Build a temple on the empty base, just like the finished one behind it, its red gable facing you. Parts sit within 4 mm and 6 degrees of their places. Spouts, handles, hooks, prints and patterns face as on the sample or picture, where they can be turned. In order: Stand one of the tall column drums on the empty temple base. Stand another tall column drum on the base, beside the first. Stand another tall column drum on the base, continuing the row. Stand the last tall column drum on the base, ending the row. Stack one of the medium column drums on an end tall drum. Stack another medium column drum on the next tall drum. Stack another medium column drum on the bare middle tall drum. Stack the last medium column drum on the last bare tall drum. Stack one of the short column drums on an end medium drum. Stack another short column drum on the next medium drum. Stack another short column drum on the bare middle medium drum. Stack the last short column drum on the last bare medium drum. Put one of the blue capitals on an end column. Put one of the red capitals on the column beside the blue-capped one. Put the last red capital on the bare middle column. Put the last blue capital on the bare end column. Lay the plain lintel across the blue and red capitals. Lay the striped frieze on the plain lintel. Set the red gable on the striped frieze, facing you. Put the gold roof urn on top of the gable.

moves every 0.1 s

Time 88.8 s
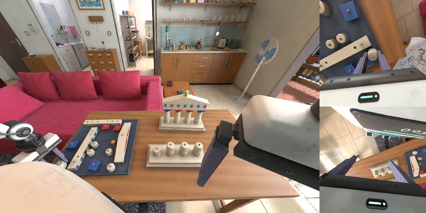C538 R536558257500600500413500549128e606508237 L379638306500600499472499404037e372516256

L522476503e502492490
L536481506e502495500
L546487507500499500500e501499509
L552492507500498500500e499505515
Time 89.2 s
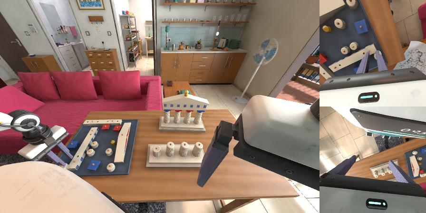C538 R536558257500600500413500549128e606508237 L393630308500600500472499404024e373513255

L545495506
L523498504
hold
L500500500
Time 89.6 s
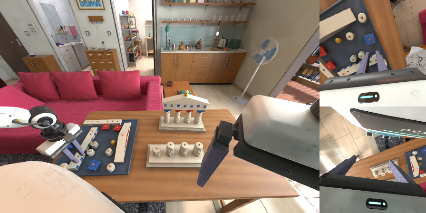C538 R536558257500600500413500549128e606508236 L405628310499600499474499404024e373516260

hold
hold
L497501499500499500500
L491501498501498500526
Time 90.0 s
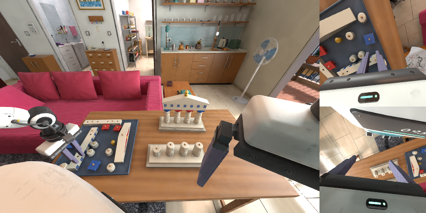C538 R536558257500600500413500549128e606508236 L404628310500600500475500403024e373515260

L486502497501495500500
L481503496500491500500
L477503496500487500500
L473504494500484500500
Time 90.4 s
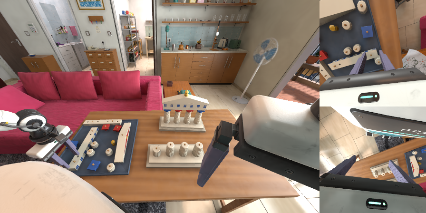C538 R536558257500600500413500549128e606508236 L395630308500600500490500400050e373513256

L474504494500484500500
L476504495500486500500
L479506496500490500500
L480507496500494500500
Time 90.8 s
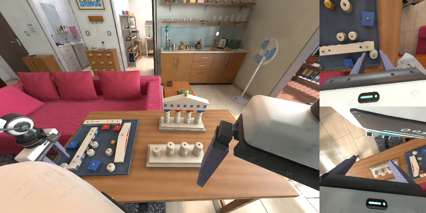C538 R536558257500600500413500549128e606508237 L385632306500600500509500400050e373512253

L485507497
L492505498
L498503499
hold
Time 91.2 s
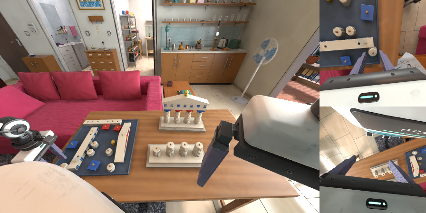C538 R536558257500600500413500549128e606508236 L382634305500600500510500400050e373513253

L500501500
hold
hold
hold
L500505500
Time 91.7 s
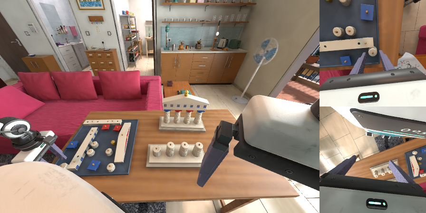C538 R536558257500600500413500549128e606508237 L382634305500600500510500400050e373513253

L500511500500501500500
L500517500e497510509
L500520500500501500500e497512511
L501516500e498510509
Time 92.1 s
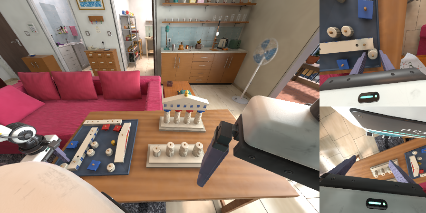C538 R536559257500600500413500549128e606508237 L382642305500600500508500400050e372517257

L500510500e499506506
L500504500
hold
hold
L500500500500500500474
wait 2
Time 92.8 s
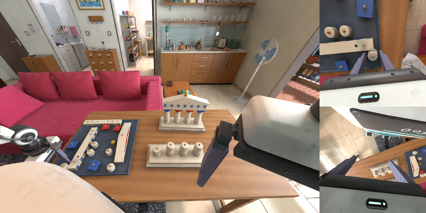C538 R536559257500600500413500549128e606508237 L382644305500600500508500400050e372518259

hold
hold
hold
L500499500
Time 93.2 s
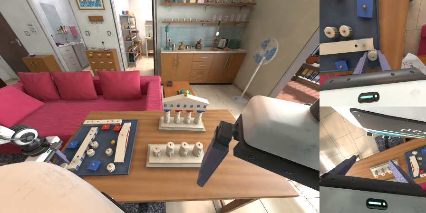C538 R536559257500600500413500549128e606508237 L382644305500600500508500400037e372518259

L500494500
L500486500
L500474500
L502464500
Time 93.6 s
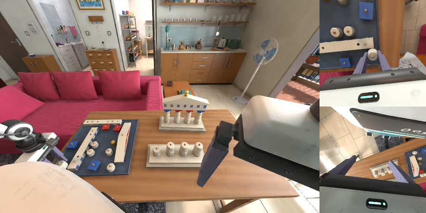C538 R536559257500600500413500549128e606508236 L382635305500600500508500400037e372515255

L510462501
L520466503
L534474506e503494497
L546482508e500501508
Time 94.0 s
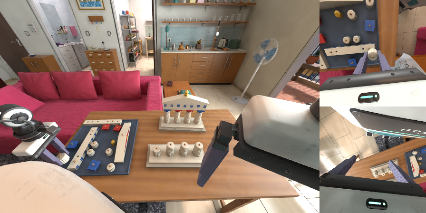C538 R536558257500600500413500549128e606508237 L393622307500600500508500400037e375509249

L552489509e498505518
L554495509500499499500e497511526
L555498509500498499500
L555499509
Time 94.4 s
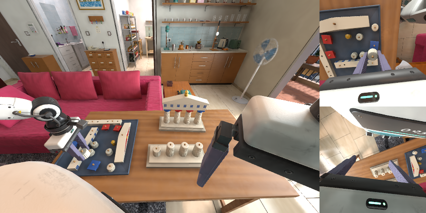C538 R536558257500600500413500549128e606508237 L417619311500600500510500400037e373513260

L555499509500499500500
L555499509500498500500
L555499509500498499500
L554499509500498499500
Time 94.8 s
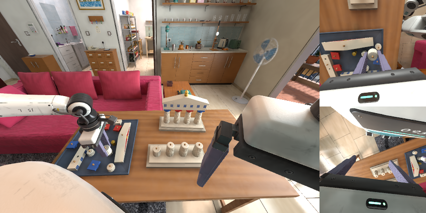C538 R536558257500600500413500549128e606508237 L438619314500600500511500401037e375529281

L554499509
L555499509500499500500
L556499508500498500500
L556499508e548541541
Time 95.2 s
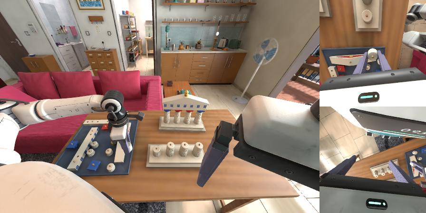C538 R536558257500600500413500549128e606508236 L465618318499600499515499401037e390554302

L555499509501499499500
L555499509
L552501507
L547502507500500500500e547510520
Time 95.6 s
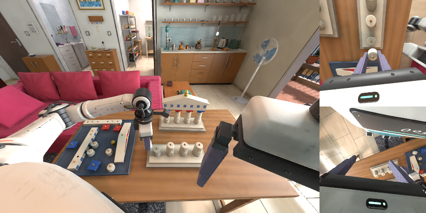C538 R536559257500600500413500549128e606508237 L489619322499600500515500401037e413566315

L534506505e531500514
L521509503e516501506
L509508501e505502501
L503506500500500499500
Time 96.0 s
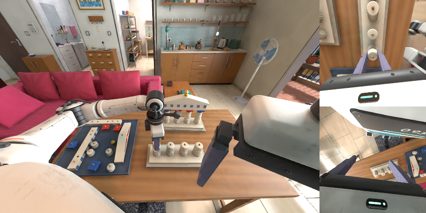C538 R536558257500600500413500549128e606508237 L497622323500600500515500401037e423566319

L500503501
hold
hold
L500500499
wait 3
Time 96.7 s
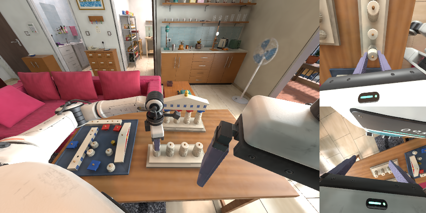C538 R536558257500600500413500549128e606508237 L497622323500600500516500401037e423567319

L500503500
L500507500
L500508499
L501507499
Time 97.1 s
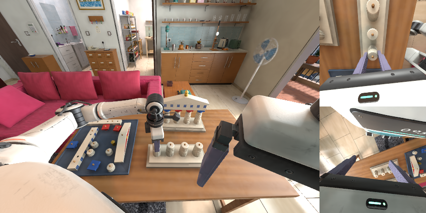C538 R536558257500600500413500549128e606508236 L497625323500600500516500401037e422567319

L500506500501500500500
L500505501
L500503500
hold
hold
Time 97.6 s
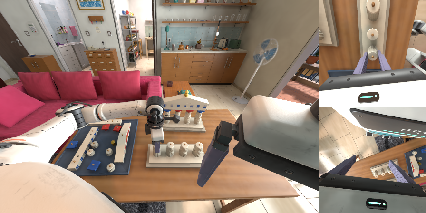C538 R536558257500600500413500549128e606508237 L497627323500600500516500401037e422568318

L500501500500500500512
hold
hold
hold
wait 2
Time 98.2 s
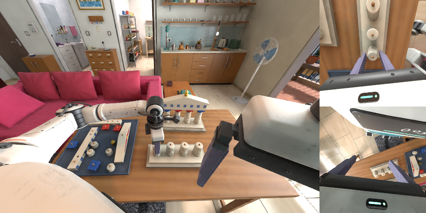C538 R536558257500600500413500549128e606508237 L497627323500600500516500401049e422568318

L500497500
L500491500
L499484500
L497479500499500500500
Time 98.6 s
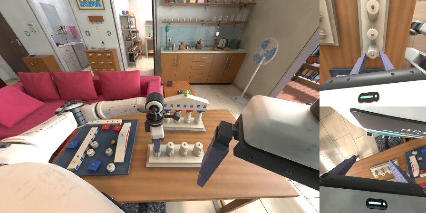C538 R536558257500600500413500549128e606508237 L496622323500600500516500401049e422567319

L489481501
L476488501500500500500
L465497502500500500497
L456507502
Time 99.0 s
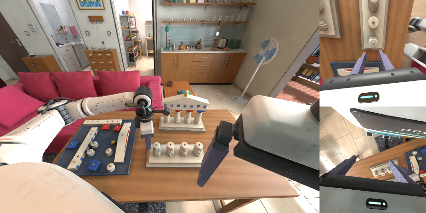C538 R536558257500600500413500549128e606508237 L485618324500600500516500401049e413563317

L451512502500499500500
L449514502
L450515503
L450515503
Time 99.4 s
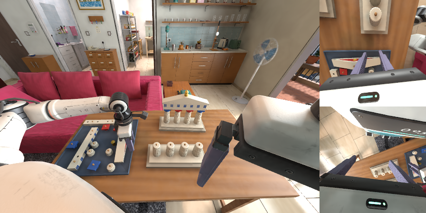C538 R536558257500600500413500549128e606508237 L465624325500600500516500401046e392555304

L450515502
L450514502500499500500
L451514502
L453515502
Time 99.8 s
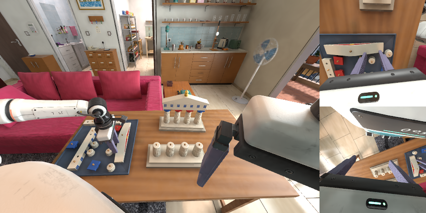C538 R536558257500600500413500549128e606508237 L440631326501600500517500402046e380541291

L460514502
L470512502
L482510501
L493507500
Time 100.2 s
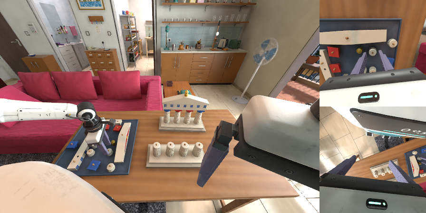C538 R536558257500600500413500549128e606508237 L429636327501600500517500402046e377534285

L499504500
hold
hold
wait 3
L500505500
